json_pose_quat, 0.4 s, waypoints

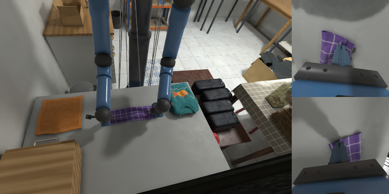R 502 -151 25, -32 -10 -94, -90 -26 34, 3. L 411 159 25, -32 -10 -94, 90 27 -34, 2. Base. Camera 921 42 900, -59 5 -81, -6 99 10
{"right": {"position": [0.502, -0.151, 0.025], "rotation": [0.140, 0.788, -0.591, -0.101], "gripper": 0.003}, "left": {"position": [0.411, 0.159, 0.025], "rotation": [0.101, -0.589, -0.790, 0.137], "gripper": 0.002}, "base": [0.000, 0.000, 0.000]}

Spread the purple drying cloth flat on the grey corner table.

{"right": {"position": [0.501, -0.152, 0.029], "rotation": [0.137, 0.789, -0.591, -0.100], "gripper": 0.004}, "left": {"position": [0.411, 0.159, 0.030], "rotation": [0.100, -0.590, -0.790, 0.135], "gripper": 0.003}}
